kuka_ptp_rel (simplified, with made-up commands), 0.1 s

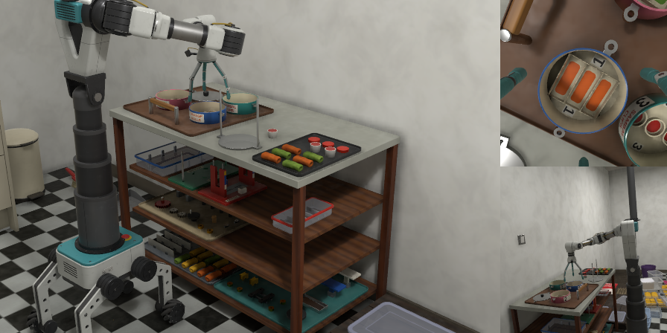R joints 72 37 -86 110 74 -89 80, 534 -100 107, 0 0 -100, 99 -13 0, 169, tips 0 -91 200, 79 45 200, -79 46 200. Torso joints 429. Base. Camera -1515 -2126 995, 69 61 -39, 66 -75 0

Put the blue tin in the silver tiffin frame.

PTP_REL {A1 -1.10, A2 -0.21, A3 -0.57, A4 -0.79, A5 -1.22, A6 1.02, A7 -0.32}
GRIP(169.7)
